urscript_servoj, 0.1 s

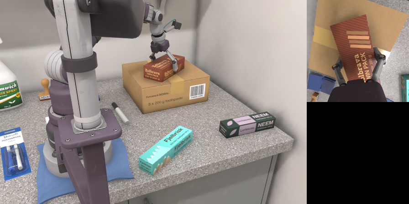R joints -33 52 2 60 2 49 -2, 341 227 124, 27 18 -95, 55 -83 0, 73. Camera -26 -608 471, 32 82 -47, 93 -37 -1
servoj([-0.5793, 0.9068, 0.0304, 1.0427, 0.0412, 0.8630, -0.0297])
rq_move(52)

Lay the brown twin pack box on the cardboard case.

rq_move(1)
